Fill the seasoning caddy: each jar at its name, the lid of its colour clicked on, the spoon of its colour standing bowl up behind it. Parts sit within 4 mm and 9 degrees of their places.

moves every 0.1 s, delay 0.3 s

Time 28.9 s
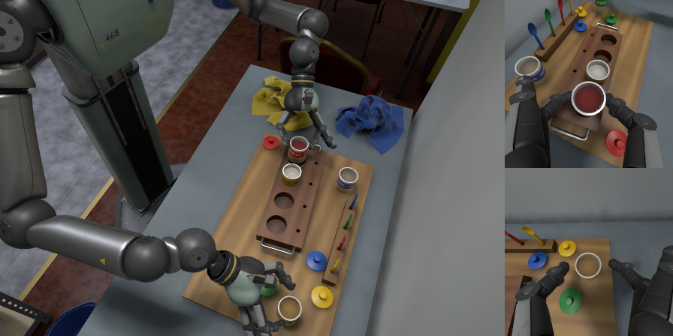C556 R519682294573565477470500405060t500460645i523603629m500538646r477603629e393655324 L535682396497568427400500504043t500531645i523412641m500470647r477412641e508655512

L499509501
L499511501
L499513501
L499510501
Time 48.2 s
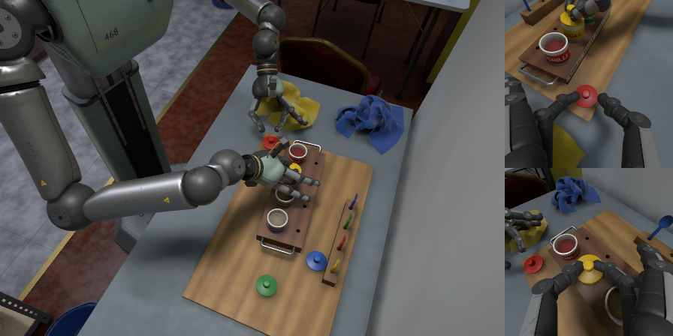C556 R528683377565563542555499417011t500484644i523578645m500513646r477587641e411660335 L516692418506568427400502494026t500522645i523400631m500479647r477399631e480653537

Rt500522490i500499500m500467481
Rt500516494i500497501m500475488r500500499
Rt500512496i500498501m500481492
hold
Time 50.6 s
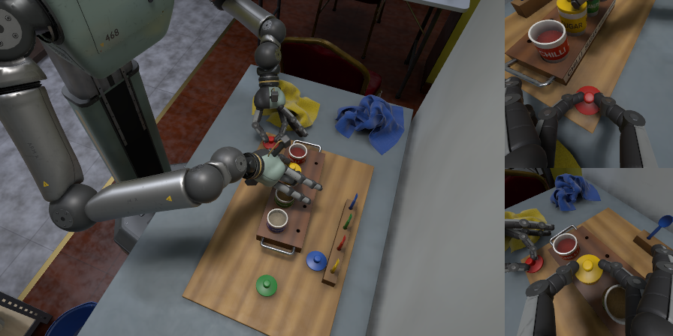C556 R528683377565564542555498417029t500476645i523595635m500522647r477596635e411660335 L518700415506568427400502493011t500515645i523404635m500487646r477407638e478657534

R488484474500507500500m500499500 L507463491i500504503m500535478r500503502
R485490463500511501500t500501500i500501499r500502498 L512459486500501500500t500477488i500505503m500536478r500503502
R485496455500515501500r500504496 L517460481500502500500i500506503
R485499451500516500500r500504496 L522473476500502500500i500502501m500536477
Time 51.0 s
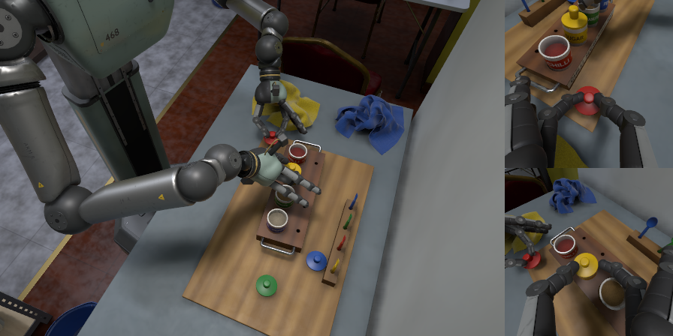C556 R524677371567564538550498414029t500476645i523602630m500522647r477600632e408658332 L519689413506568427400502493010t500515644i523412640m500487646r477410640e485655533

R485500451500516500500 L525487473i500502501
R485500451500517501500r500504496 L523495475500501500500i500503501
R485501453499516501500r500504496 L518499480500501500500
R485506453499517501500 L512502486
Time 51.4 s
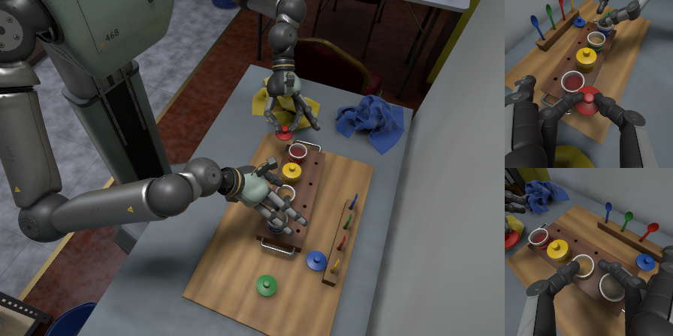C556 R518676348574565519526499404027t500477645i523603629m500521647r477599632e396657328 L530678402504568427400502496010t500515644i523416642m500487646r477413641e503653522

R485510454500517500500e477498497 L507504491i500504502
R486515456500517500500 L503505496
R487520460499516501500 L501505499
R489521467499514501500r500504496
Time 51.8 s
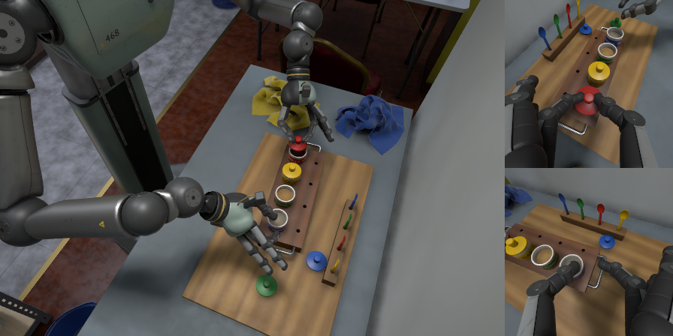C556 R513679329576565503504499400027t500477645i523603629m500521647r477599632e386656326 L535679396503568427400501497010t500515644i523420644m500487646r477413641e508655514

R491519474499511500500 L499501501
R494514481499508500500
R495511486499506500500
R496507491500504500500r500504496
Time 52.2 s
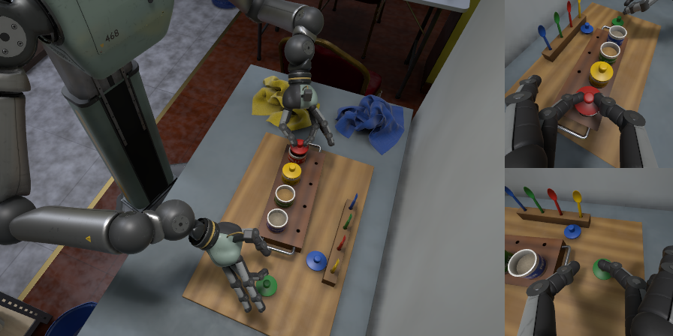C556 R509687314574566487484499401027t500477645i523603629m500521647r477599633e380658328 L535680396504568427400502497010t500515644i523422645m500487646r477413641e507655514

R497504495500503500500
hold
R499500500
Rr500504496
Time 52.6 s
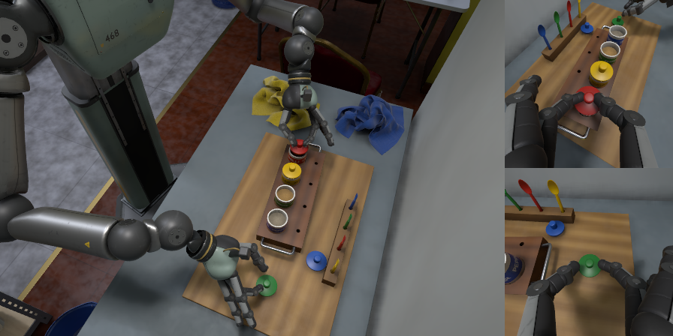C556 R507691309573566482477499403027t500477645i523603629m500521647r477598633e378658329 L535680396504568427400502497010t500515644i523423645m500487646r477413641e507655514

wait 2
L499502500
Rr500504496 L498504500
L498505500
L499505501
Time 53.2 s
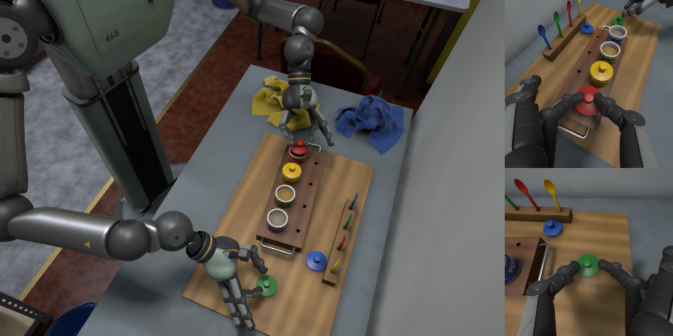C556 R507691309573566482477498403027t500477645i523603629m500521647r477598633e378658329 L535681396504568427400502497010t500515644i523423645m500487646r477413641e507655514

L499504501
Rr500506494 L499502501
hold
Rr500504496
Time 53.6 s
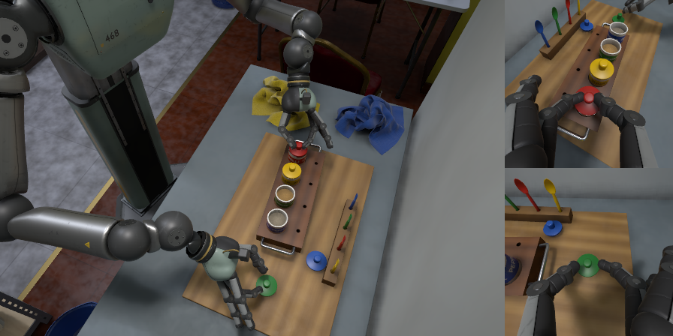C556 R507691309573566482477498403027t500477645i523603629m500521647r477598633e378658329 L535683396504568427400502497010t500515644i523423645m500487646r477413641e506656514

Rr500504496
hold
Rr500504496 L500500500
L500504501
L499508502
L499514504
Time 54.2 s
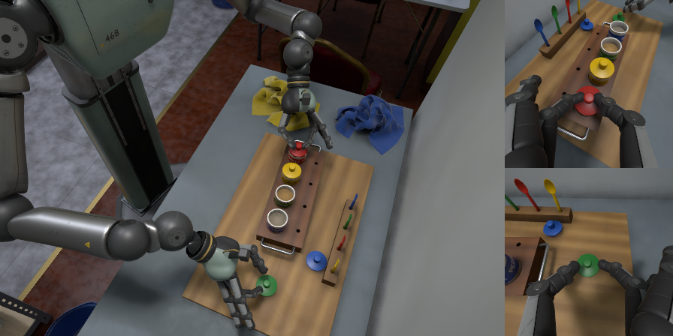C556 R507691309573566482477498403027t500477645i523603629m500521647r477598633e378658329 L535684396504568427400502497010t500515644i523423645m500487646r477413641e505656514

R500500500r500504496 L499519504
L499523505
L499526505
L499527505
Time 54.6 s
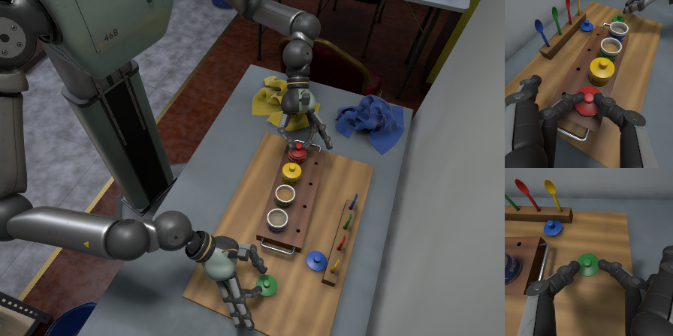C556 R507691309573566482477498403027t500477645i523603629m500521647r477598633e378658329 L535684396504566425400502496010t500515644i523423645m500487646r477413641e504657515

Rr500504496
hold
hold
L499521504
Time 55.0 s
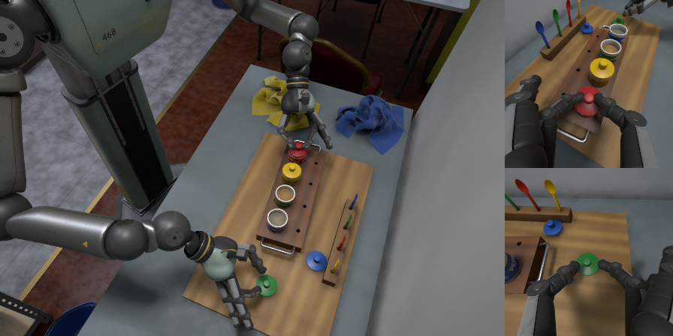C556 R506691309573566482477499403027t500477645i523603629m500521647r477598633e378658329 L535684396504565424400502496011t500515643i523423645m500487646r477413641e503657516

Rr500504496 L499514503
L499506502
L499498500
L499493500
L499490501
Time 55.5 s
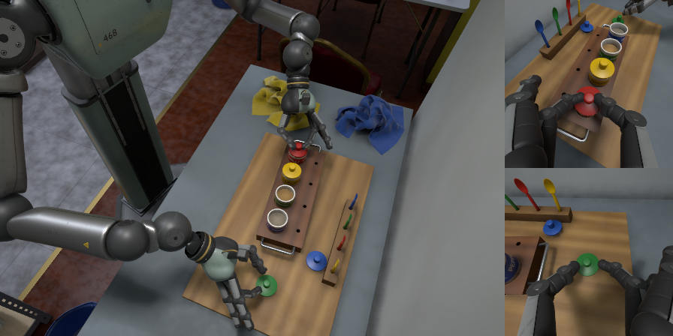C556 R507692309573566482477498403027t500477645i523603629m500521647r477597634e378659329 L535684396504567426400501496010t500515644i523423645m500487646r477413641e504657515

Rr500504496 L498492501
hold
hold
hold
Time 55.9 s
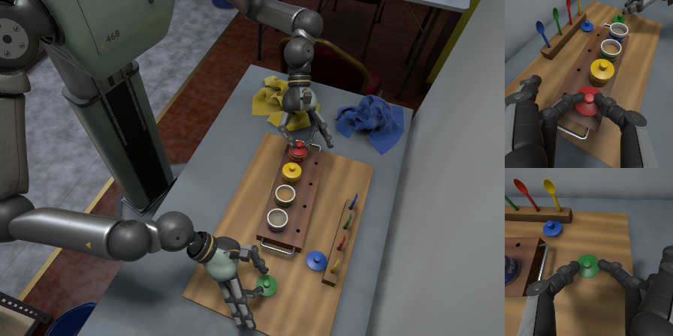C556 R507691309573566482477498403027t500477645i523603629m500521647r477597634e378659329 L535682396504568427400502496010t500515644i523423645m500487646r477413641e506656514

R503506501r500504497 L499501501
R505513502t500502500m500498500r500506495 L499504501
R506517502t500505500m500495500 L499505501
R505515501 L499504500t500482492m500528486
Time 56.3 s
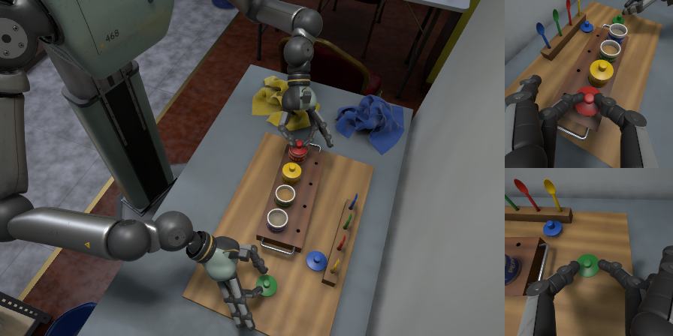C556 R508692309573566482477499403027t500477645i523603629m500521647r477597634e378659330 L535682396504568427400502497010t500515644i523423645m500487646r477413641e506656514

R503510500t500505500m500495500 L499502500t500494498m500510496
R501505500t500505500m500495500 L499500501t500501500m500500501
Rt500505500m500495500 Lm500499500
Rt500505500m500499500 L499499501t500501500
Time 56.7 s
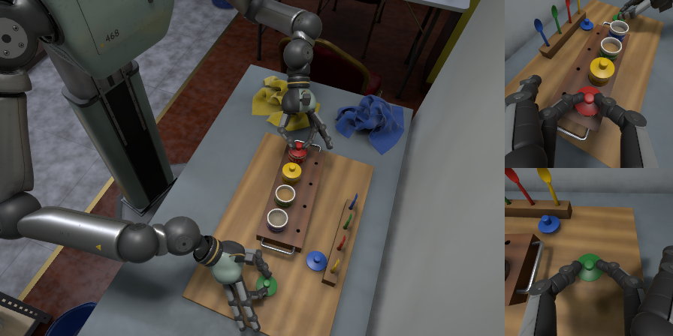C556 R510698309573566482477499403018t500481645i523603629m500517647r477603629e380661332 L535684396504568427400502497011t500516644i523423645m500487646r477413641e505656514

Rt500501500m500497499 Lm500500499
Rt500510496i500497503m500483493r500498502 Lt500503500m500498499
Rt500519491i500494505m500469484r500495504 Lt500506500i500492496m500494499r500495497
Rt500525486m500462476r500492507 Lt500507500i500486492m500493500r500492494
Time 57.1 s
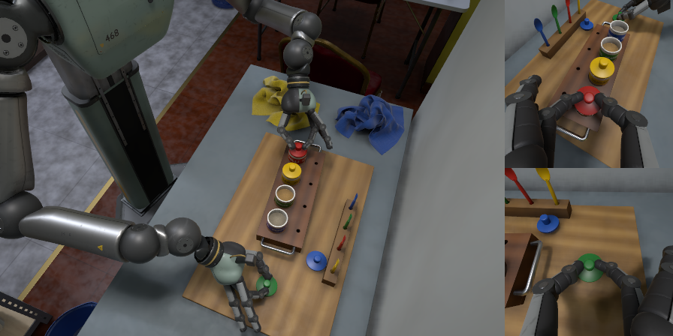C556 R510699309573566482477499403015t500484645i523603629m500516647r477603629e380661332 L535684396504568427400502497015t500518644i523423645m500484647r477413641e505656514

Ri500494505 Lt500504500i500483489r500492494
Rt500525487i500494505m500463477r500494505 Li500485490m500498501r500492494
R499499501i500493505r500493505 L499498501i500487491r500491493
R499492501i500493505 L499493503r500493494
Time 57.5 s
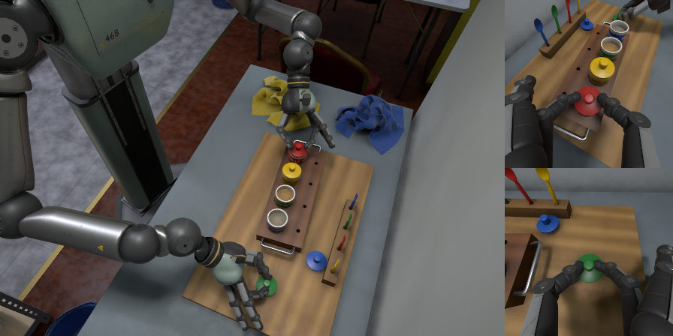C556 R511699309573566482477499403011t500485644i523597634m500514646r477597634e380661332 L535684396504568427400502497027t500523644i523411639m500479646r477407637e505656514

R500483502e503495494 L500487503t500500501i500495496
R503473510500494500500t500519491i500494504m500470484r500496503 L505483492499500500500
R505467521500488500500t500513494i500494504m500478490r500495503 L510482478
R507465528500484500500t500512495i500496502m500480491 L515487464498500500500r500496496
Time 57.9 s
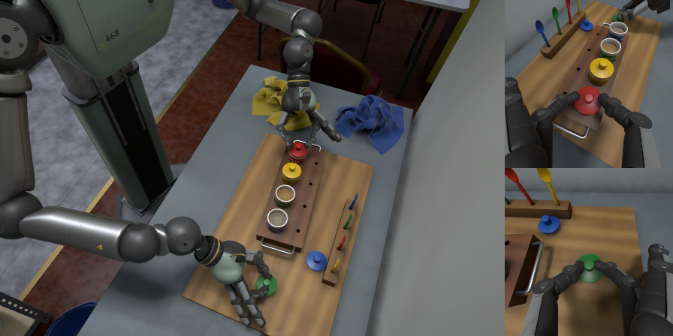C556 R511695309573566482477499403011t500485644i523590639m500514646r477590639e381660331 L535681397504568427400502496028t500524644i523398630m500478647r477400631e506655515

R508468532500481500500t500515494i500499500m500476489r500499500 L518493455498500500500r500496496
R510473537501480500500t500518492m500472486r500499500 L519495451498500500500
R510481541501480500500t500520490i500498501m500469483r500498501 L519495452498500500500r500497498
R510489544500481500500t500523489i500496502m500466480r500496502 L518495453497500500500
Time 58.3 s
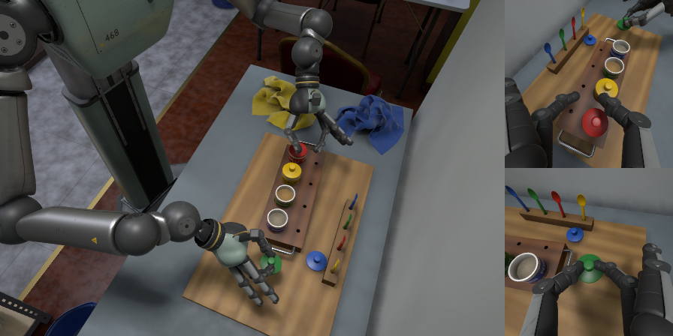C556 R513682321575566498499498400011t500485644i523584643m500514646r477585642e386656326 L541676382503566425400501497028t500524645i523398629m500478647r477400632e514656500

R511494547500480500500t500522490m500468482r500496502e524497498 L518495454497500500500r500497497
R511498548501480500500t500516493i500496502m500476488r500496502 L516496459
R511499545501482500500t500512495i500496501m500480491r500496502 L513497466498499500500r500499499
R509499540500484500500t500511496i500497501m500481492 L509497474
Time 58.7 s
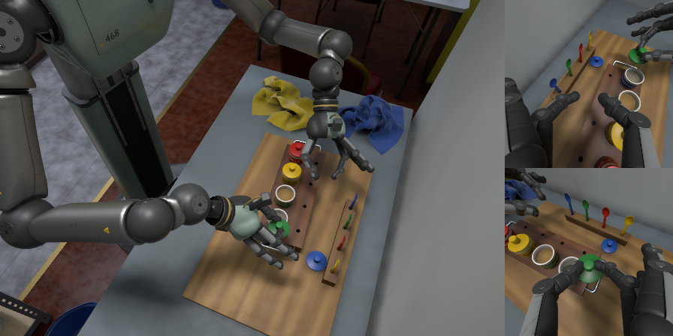C556 R518677342571566522531498405011t500485644i523581644m500514646r477582644e396655324 L550674359502564423400500498028t500524645i523398629m500478647r477398629e519654480

R507498533500487500500i500498501 L507497482
R505500524500490500500r500499500 L504497489499500499500
R503503516500493500500t500512495 L502498493
R501505509 L501499497
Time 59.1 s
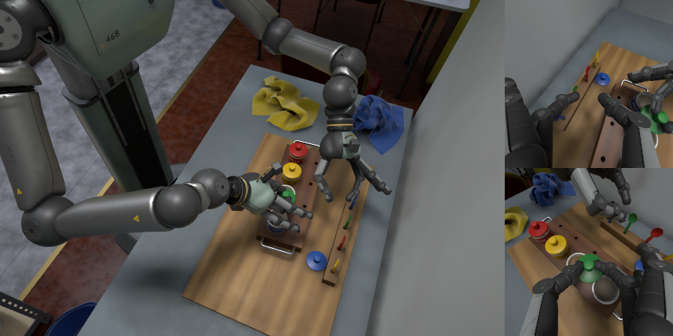C556 R522677358565566537551498414012t500485645i523578645m500514647r477579645e406654326 L555673348503562422400500497028t500524645i523398629m500478647r477397629e521652469

R500505503 L500499499
R499504501
hold
hold
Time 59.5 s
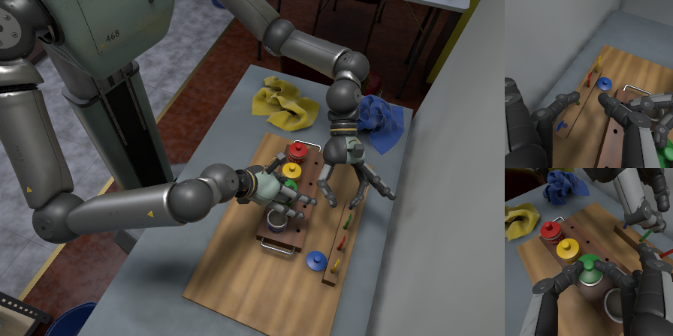C556 R523679361563567540555498417012t500485645i523578645m500514647r477578645e408655327 L555673346503562422400501497028t500524645i523398629m500478647r477397629e521651467

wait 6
R498502499
R497505498
R497507499
R498507500 L499498501
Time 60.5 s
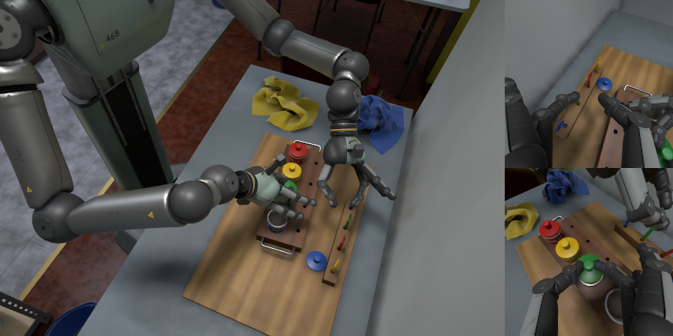C556 R523679361563567540555498416012t500485645i523578645m500514647r477578645e408655327 L555673346503562422400501497028t500524645i523398629m500478647r477397629e521651467

R499505501
R500502501 L500499501
hold
R499500500
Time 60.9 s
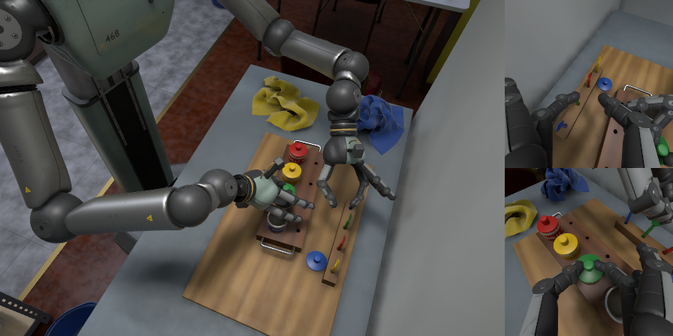C556 R522683361563566540555499416012t500485645i523578645m500514647r477578645e406656328 L555672347503562422400501497028t500524645i523398629m500478647r477397629e521651467

hold
hold
hold
hold
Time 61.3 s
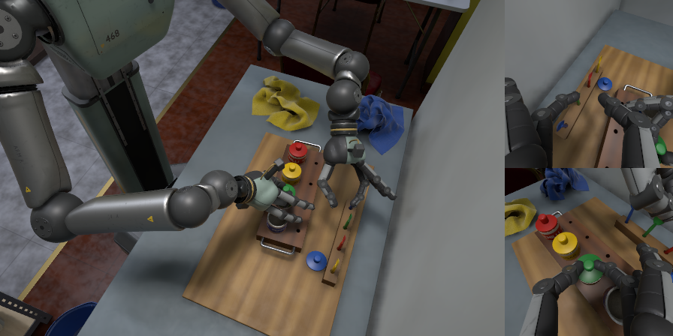C556 R522683361563566540555498417012t500485645i523578645m500514647r477578645e406656328 L555673347503562422400501497028t500524645i523398629m500478647r477397629e521651467

R498504500
R497509500
R497514499t500515494m500478490
R496519499t500517492m500474487
R495524498t500519491m500470484
R495527498t500522490m500467482
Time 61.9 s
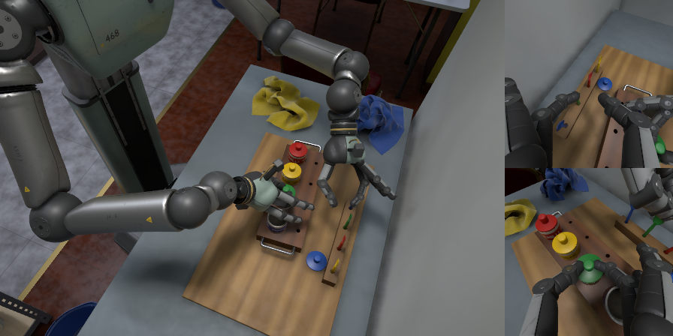C556 R522683361564565541555498416012t500485645i523578645m500514646r477578645e405657329 L555672347503562422400501497028t500524645i523398629m500478647r477397629e521651467

R494528498t500524488m500464479
Rt500525487m500463477
hold
Rr500499500
